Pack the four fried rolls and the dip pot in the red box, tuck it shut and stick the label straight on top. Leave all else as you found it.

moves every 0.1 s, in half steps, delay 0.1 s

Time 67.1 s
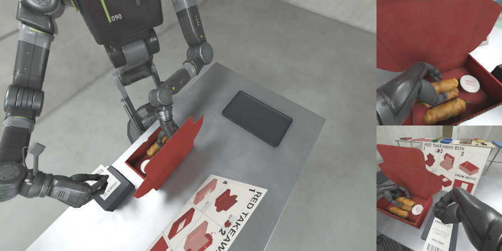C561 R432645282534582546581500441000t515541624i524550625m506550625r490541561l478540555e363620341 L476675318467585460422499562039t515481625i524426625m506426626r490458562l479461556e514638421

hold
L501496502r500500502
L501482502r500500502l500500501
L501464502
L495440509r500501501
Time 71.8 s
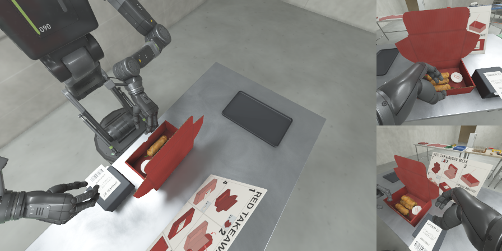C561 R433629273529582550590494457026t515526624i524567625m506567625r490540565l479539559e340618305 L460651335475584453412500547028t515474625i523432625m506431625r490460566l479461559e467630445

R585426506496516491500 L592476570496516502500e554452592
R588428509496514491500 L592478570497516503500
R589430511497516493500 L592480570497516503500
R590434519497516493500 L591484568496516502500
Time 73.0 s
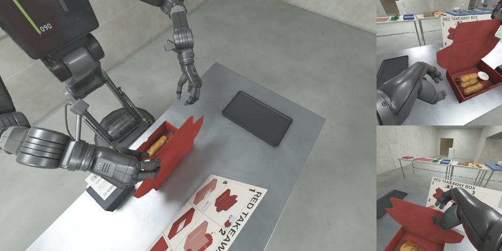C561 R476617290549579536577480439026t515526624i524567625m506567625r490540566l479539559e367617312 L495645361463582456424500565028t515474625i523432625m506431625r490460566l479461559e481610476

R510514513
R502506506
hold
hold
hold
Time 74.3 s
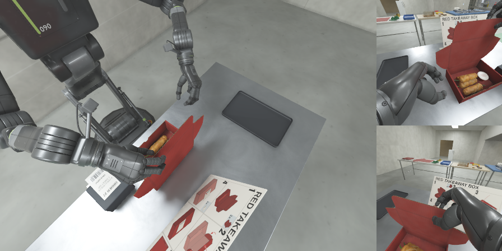C561 R477617291550579535577478440025t515527624i524567625m506567625r489540566l479539560e367619313 L495645361463582456424500565028t515474625i523432625m506431625r490460566l479461559e481611476

R489506511487500484500t500504500i500497500m500496500
R486506512484500476500t500504500i500497500m500496500
R485508515480498472500i500497500m500496500
R485510515477498471500t500503500i500496500m500496500
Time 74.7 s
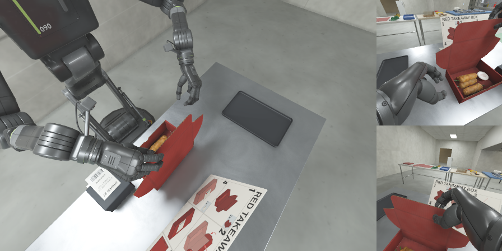C561 R476618292559576528573464442016t515531624i524563625m506562625r490540566l479539559e361625316 L495645361463582456424500565028t515474625i523432625m506431625r490460566l479461559e481611476

R485510517476498469500t500504500i500496500m500496500
R484512518476500469500i500496500m500496500
R484514520478500468500t500504500i500496500m500496500
R480518519476500469500t500504500i500501500m500495500
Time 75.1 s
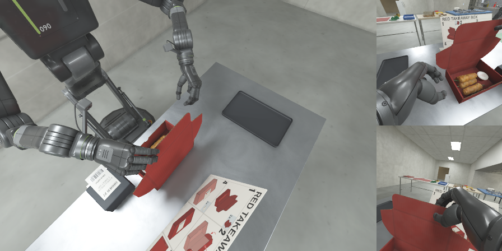C561 R474618294573566517564442450007t515535624i524560625m506557625r490540566l479539560e353632320 L495645361463582456424500565028t515474625i523432625m506431625r490460566l479461559e481611476

R475526523475498467500t500504500m500495500
R472534527476498469500t500504500m500496500
R472544527478498468500t500504500m501500500
R476554525479498470500t500502500m500498499
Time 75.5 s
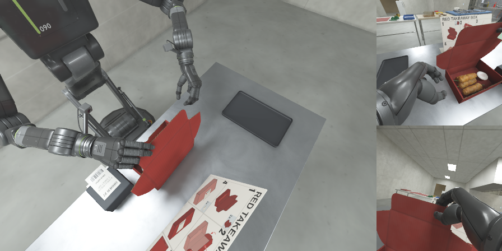C561 R469620298586551506549422462003t515540624i524562626m506554626r490540566l479539560e342635321 L494645361463582456424500565028t515474625i523432625m506431625r490460566l479461559e481611476

R484566518480500472500t500505498i499495499m500494497r501500499l500500499
R488556507480500474500t501511496i498492498m499491496r501500497l501500497
R492548506485498480500t500514494i498490497m499490495r500500497
R493538503490498487500t499511495m498489494r500500497l501501497
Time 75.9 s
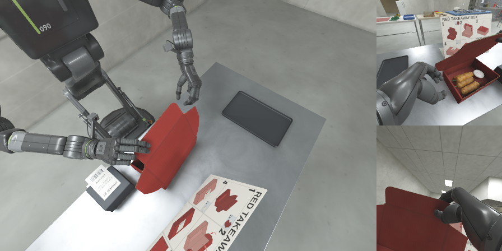C561 R467629301594534501533409474000t517545623i523560625m507555626r490540564l479539558e337629314 L495645361463582456424500565028t515474625i523432625m506431625r490460566l479461559e481611476

Rr500500497l501501497
R499510498497500499500i499494498r500500497
Rt498510495r500500497l500500498
hold
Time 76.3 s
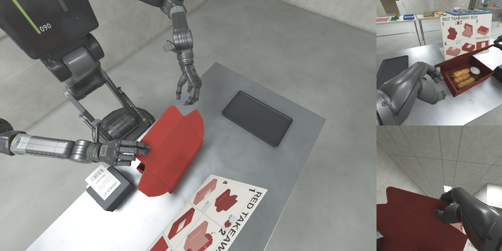C561 R466632301595530500530407477000t517544623i523559625m505554626r490540560l479540554e338628314 L495645361463582456424500565028t515474625i523432625m506431625r490460566l479461559e481611476

Rr500501497l500500498
R501498497501500502500t499506498i500497499m500495498r500500499l500500499 L499496498t500503500i500497500m500498500
R508492494504500505500t500501500i500501500m500501500r500500501l500500501 L505496496500498500500
R516486491508498508500t500499500 L508494494500496500500
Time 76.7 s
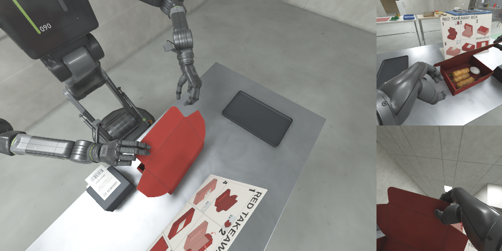C561 R467632301595532501531408477000t517544623i523559625m505554626r491541559l479540553e338628313 L495645361463582456424500565032t515476625i523430625m506430625r490460566l479461559e481611476

R524484490508498510500t500498500i500501500m500502500 L513494495500494500500
R525482492509496511500t500497500i500502500m500502500 L513492495500494500500
R526482494507496512500t500497500i500502500m500502500 L515492494498494501500
R523478493507496512500t499489501i500509500m500510500r500500502l500500502 L517490493498494501500
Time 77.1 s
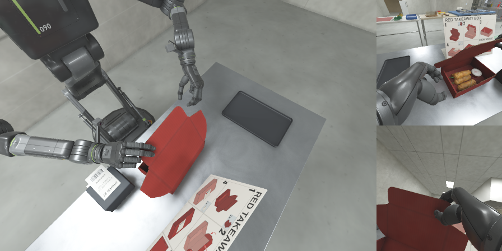C561 R471629299592538505538412472003t517541623i523562625m505557626r491541560l479540554e342626311 L498644359464582455421500562033t515477625i524429625m506429625r490460566l479461559e481611474

R524478494507498512500t499484502i500515500m501514500r500500503 L522488491500492500500
R524478494509498511500t499485502r499499503 L527486487500488500500
R523478493509498511500i500505500m501506499r499500504l500500502 L531486485500488500500
R522480491509498511500t499496500i500498500r499500505 L529488486500488500500
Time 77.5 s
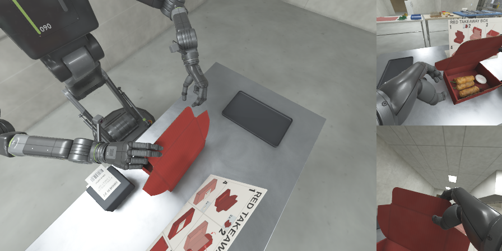C561 R476626298589545509545417468033t516525625i524576625m506570626r490540564l478540557e346623310 L503642357467581452417499556033t515477625i524429625m506429625r490460566l479461559e482611471

R521480489509496511500i500496500r500500505l500500502 L531486485500488500500e507494480
R508482477511498515500l500500502 L531486485500488500500
R483484453513498521500t500499500 L532484484500488500500
R466490438517500525500i500498500r500500499l501500501 L529486486500488500500
